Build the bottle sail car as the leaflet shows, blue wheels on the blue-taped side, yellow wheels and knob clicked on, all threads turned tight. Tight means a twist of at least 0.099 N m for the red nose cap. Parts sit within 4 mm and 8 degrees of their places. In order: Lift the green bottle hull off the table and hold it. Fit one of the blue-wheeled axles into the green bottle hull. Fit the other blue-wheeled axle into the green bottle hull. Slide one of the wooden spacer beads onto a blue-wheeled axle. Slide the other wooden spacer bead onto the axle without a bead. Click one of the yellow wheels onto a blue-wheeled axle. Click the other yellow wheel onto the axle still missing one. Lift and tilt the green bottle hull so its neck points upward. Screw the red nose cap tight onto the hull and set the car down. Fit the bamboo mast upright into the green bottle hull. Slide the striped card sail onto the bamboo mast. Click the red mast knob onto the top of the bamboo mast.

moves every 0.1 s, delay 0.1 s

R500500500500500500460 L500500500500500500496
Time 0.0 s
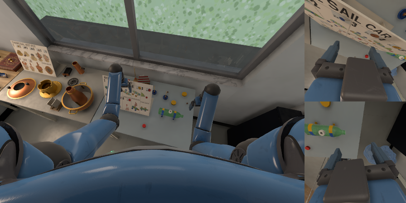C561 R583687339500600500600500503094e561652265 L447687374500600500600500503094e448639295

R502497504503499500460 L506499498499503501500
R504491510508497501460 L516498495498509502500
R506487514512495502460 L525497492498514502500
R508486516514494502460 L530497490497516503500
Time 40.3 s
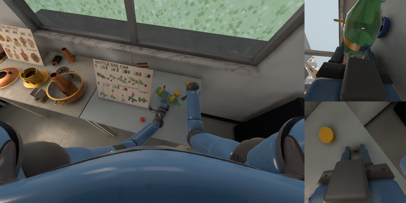C561 R586700379535587536573500432032e559648278 L529687367529504596497600496061e461651259

hold
hold
hold
hold
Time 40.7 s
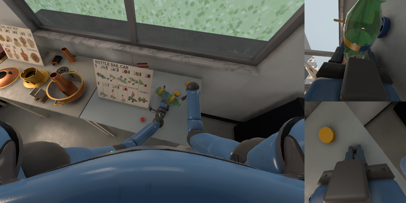C561 R586700379535586536573500432013e559648278 L529687367529505596497600496061e461651259

hold
R499490499
R496479498
R489472496
R481469493
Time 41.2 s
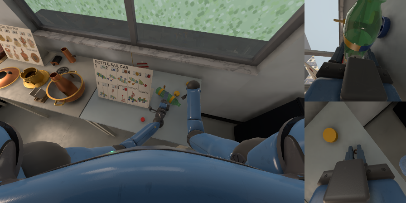C561 R585694378534586537573500432013e559649277 L529687367529505596497600496061e461651259

R474465491
R470463489
R466465488
R462470487
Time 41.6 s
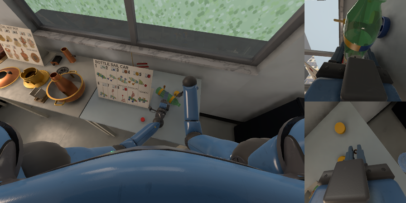C561 R574679374535586537573500432013e556649276 L529687367529504596497600496061e461651259

R459476486
R458483485
R461490486
R468495488
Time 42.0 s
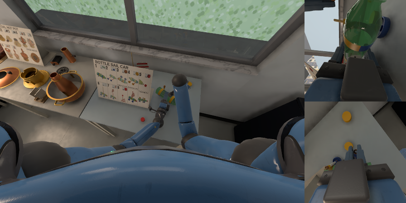C561 R556669368535586537573500432013e552649274 L529687367529504596497600496061e461651259

R476498492
R483499494
R491500497
R497500499
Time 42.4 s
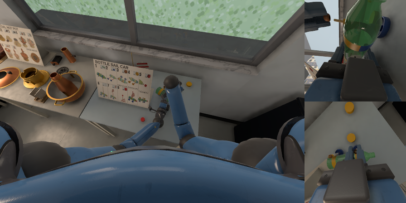C561 R546668364535586536573500432013e549650273 L529687367529504596497600496061e461651259

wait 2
R500501500
R500503501
R501505501
R501505501
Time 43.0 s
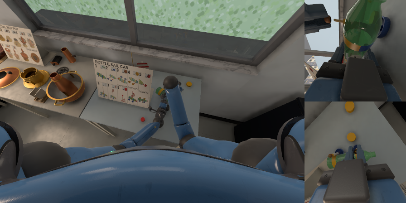C561 R546669364535587536573500432013e549650273 L529687367529505596497600496061e461651259

R500505500
R500505500
R500505500
R500505500
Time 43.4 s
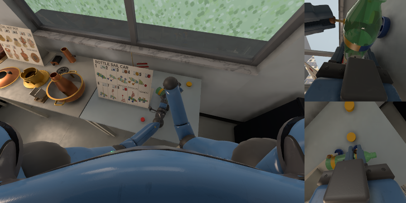C561 R546671364535587536573500432013e549650272 L529687367529505596497600496061e461651259

R500505500
R500505499
R500505499
R500505500
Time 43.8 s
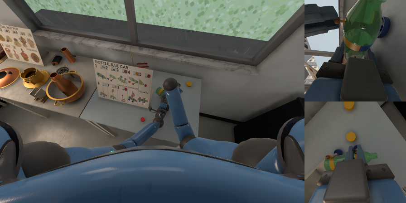C561 R546674364535586536573500432013e549650272 L529687367529505596497600496061e461651259

R500504500500500500514
R500503500
hold
hold
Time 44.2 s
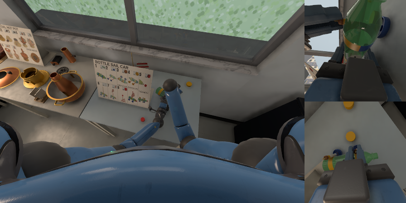C561 R546676364535587536573500432013e550650271 L529687367529505596497600496061e461651259

hold
hold
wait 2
R498490498
R497482496500499500540
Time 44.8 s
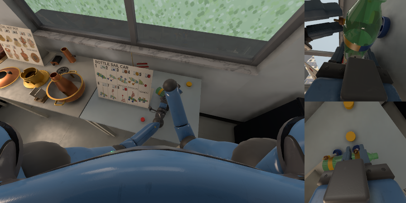C561 R546676364535587536573500432027e550650271 L529687367529505596497600496061e461651259

R498482500498495501500
R500487504496490502500
R503496508494487502500
R505504511493485502500
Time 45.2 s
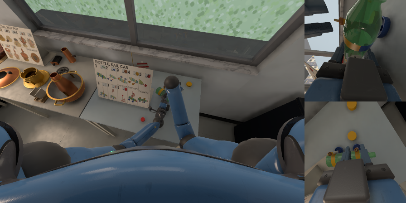C561 R546669364530588536578499437039e550650273 L529687367529504596497600496061e462651259

R506509512493484503500
R506511512493484503500
R506514511494484503500
R506517510494484503500
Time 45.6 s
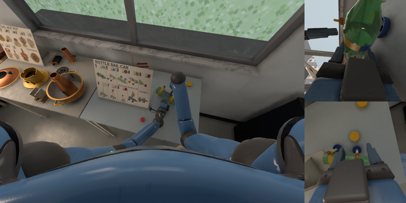C561 R548672370519593532591496458067e551648278 L529687367529505596497600496061e461651259

R506518511493484503500
R506519511493484503500
R506521511493485503500
R506522510494485502500
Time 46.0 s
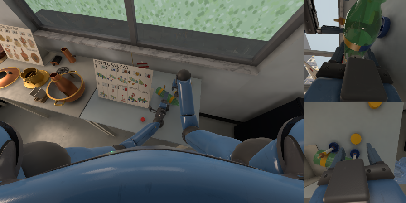C561 R550680374507596526598498482067e554646283 L529687367529505596497600496061e461651259

R505519508495487502500
R503514506496490502500
R502507503498495501500
hold
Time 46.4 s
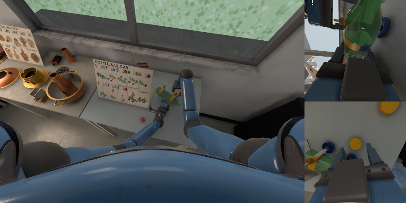C561 R552689378500598518600500502067e555644289 L529687367529505596497600496061e461651259

hold
R499499500
hold
hold
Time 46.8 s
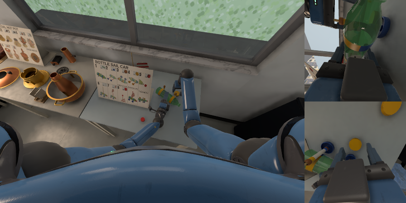C561 R553689378499598518600500503067e556644289 L529687367529504596497600496061e461651259

R500508501
R500516501
R500519501
R500519501
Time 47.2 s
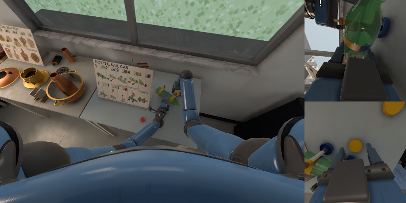C561 R553693379499598517600500503067e556644289 L529687367529505596497600496061e461651259

R500516501
R500513501
R500507501
hold
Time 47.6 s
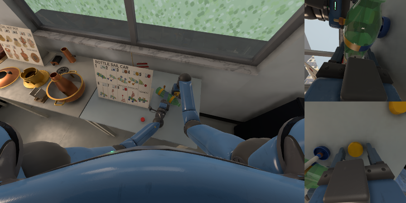C561 R553700379499598517600500502067e556644289 L529687367529505596497600496061e461651259

hold
R500499499500500500460
R500500499500500500460
R500500500500500500460
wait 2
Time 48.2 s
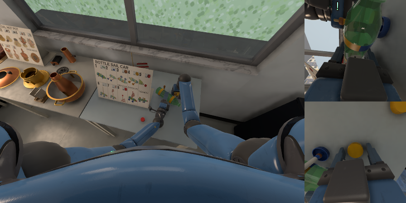C561 R553701379499598518600500502067e556644289 L529687367529505596497600496061e461651259

R500500500500500500460
R500500500500500500490
R500500500500500500490
R500500500500500500490
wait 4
R499489500
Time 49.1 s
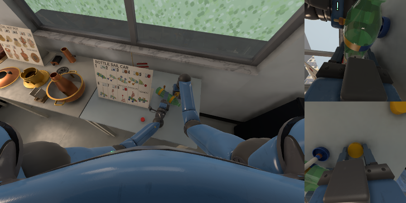C561 R553701380499598518600500502047e556644289 L529687367529504596497600496061e461651259

R497476500
R493466503
R489460505
R485454506
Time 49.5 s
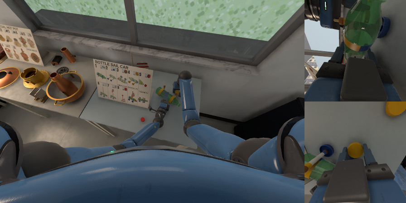C561 R551692380499598518600500503047e555643290 L529687367529504596497600496061e461651259

R481452506
R473455506
R466463505
R463476503
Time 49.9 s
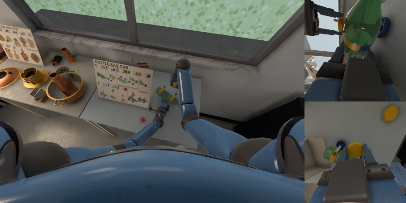C561 R542672383499598518600500503047e551639297 L529687367529504596497600496061e461651259

R465488501
R472495500
R480498500
R490499500
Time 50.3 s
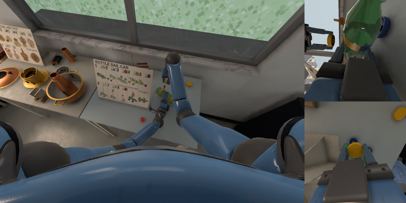C561 R528665383500598517600500502047e545636300 L529687367529504596497600496061e462651259

R497500500
hold
R500500500
R500501499
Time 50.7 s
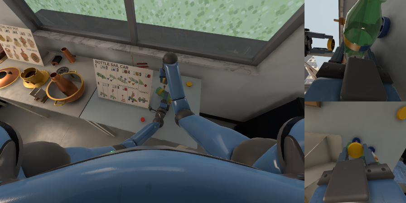C561 R525665383499598517600500502047e544636301 L529687367529505596497600496061e461651259

R500507496
R500514492
R500515493
R500512496
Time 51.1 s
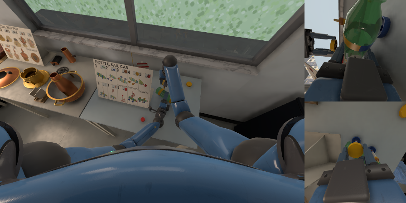C561 R525669381499598517600500502047e544638298 L529687367529505596497600496061e461651259

R500510498
R500510499
R500508500
R500507500
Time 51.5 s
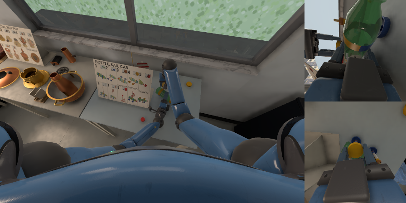C561 R525674381499598517600500502047e545639296 L529687367529505596497600496061e461651259

R500507500
R501509500
R501512500
R501514500
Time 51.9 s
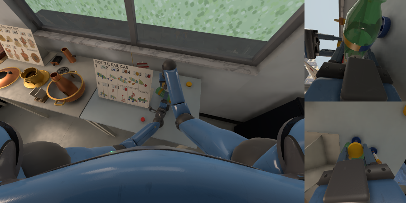C561 R525674381499598518600500502047e545639297 L529687368529504596497600496061e462651260

hold
hold
R501516500
R501517500
R501517500
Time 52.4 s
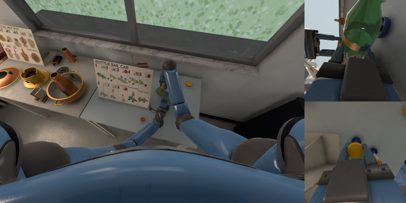C561 R525674382499598519600500502047e545639297 L529687368529504596497600496061e462651260

hold
hold
R501513500
R501509500
R501504500
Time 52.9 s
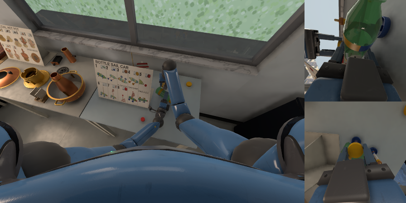C561 R525674381499598518600500502047e545639297 L529687368529504596497600496061e462651260

R500501500499500500515
R500500500
hold
hold
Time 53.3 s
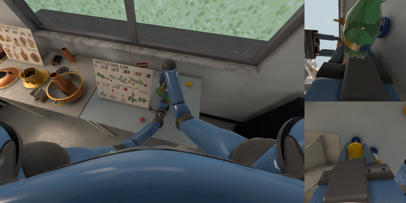C561 R525674381499599517600500502047e545639296 L529687367529505596497600496061e461651259

hold
hold
hold
hold
R501490499
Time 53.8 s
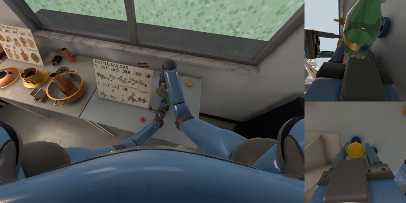C561 R525674381499599517600500502062e545639296 L529687367529505596497600496061e461651259

R503481496500500500506
R513482489
R525490482
R535497480501499500500
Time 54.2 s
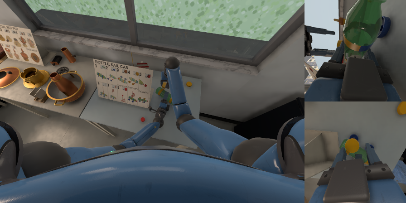C561 R529668377499598517600500502063e546639296 L529687367529505596497600496061e462651259

R542503484502498500500
R545510497503497500500
R544515512505495501500
R540518523506494501500
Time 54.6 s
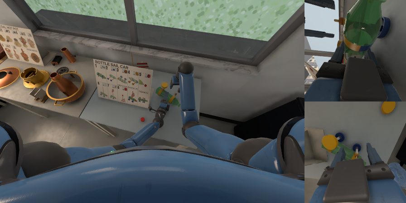C561 R547670374498598521600501506068e553644289 L529687368529504596497600496061e461651259

R537520528507494500500
R535519530508493500500
R535519531508493501500
R535518531508494501500
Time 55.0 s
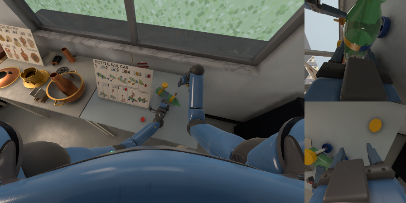C561 R564679386494595531599501517068e560643290 L529687367529505596497600496061e461651259

R533517529507494501500
R529515526506494500500
R524512522506495500500
R517509516505497500500
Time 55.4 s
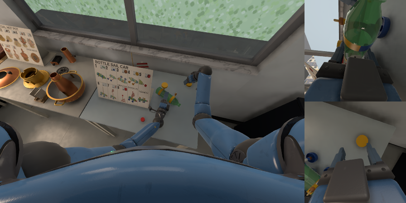C561 R577686398489592539597501526068e566639297 L529687367529505596497600496061e461651259

R512506511503498500500
R506502506
hold
hold
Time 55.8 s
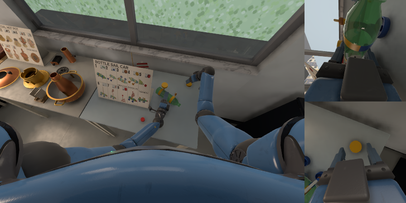C561 R582689402488590542596500529068e570636300 L529687367529505596497600496061e461651259

R499500500
hold
R499504501
R499512502
R498518504
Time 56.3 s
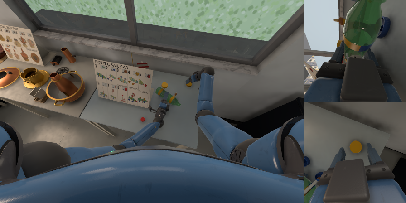C561 R582689403488590542596500528068e570636300 L529687367529504596497600496061e461651259

R498519504
R499517504
R499514502
R499509501
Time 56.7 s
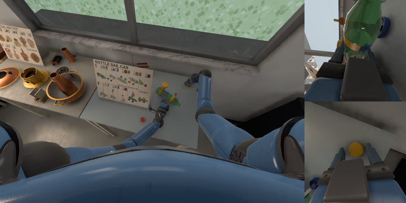C561 R581698404488590542596500528068e570635303 L529687367529505596497600496061e461651259

hold
R500500501
R500500500500500500460
R500500500500500500460
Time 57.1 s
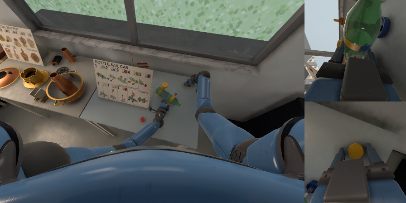C561 R581700405488590542596500528068e570634303 L529687367529505596497600496061e461651259

R500500499500500500460
hold
hold
R500499500500500500460
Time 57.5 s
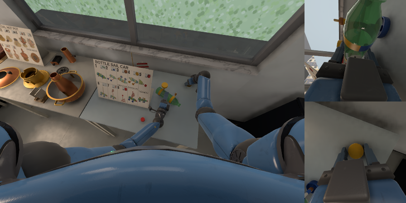C561 R581700405488590542596500528048e570634303 L529687367529505596497600496061e461651259

R500500500500500500490
R500500500500500500490
R500499500500500500490
hold
hold
R500500500
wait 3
R499490499
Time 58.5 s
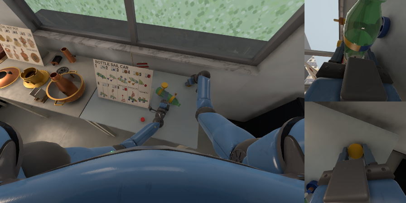C561 R581700405488590542596500528047e570634303 L529687367529505596497600496061e461651259

R497480497
R490475490
R483473482
R478471475
